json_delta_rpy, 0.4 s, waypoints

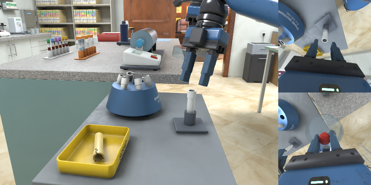R 477 -180 191, 12 0 -99, -13 -99 -2, 35. L 421 94 132, 15 31 -94, -91 42 0, 44. Base. Camera 345 634 271, 37 -88 -31, -92 -38 0

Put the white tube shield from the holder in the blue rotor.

{"right": {"position": {"x": -0.2, "y": 0.4, "z": 0.4}, "grip": 0.00}, "left": {"position": {"x": 0.5, "y": -0.8, "z": -41.4}, "rotation": {"roll": -0.1, "pitch": 0.0, "yaw": 0.0}}, "base": {"forward": 0.0, "left": -0.1, "turn_left": 0.0}}
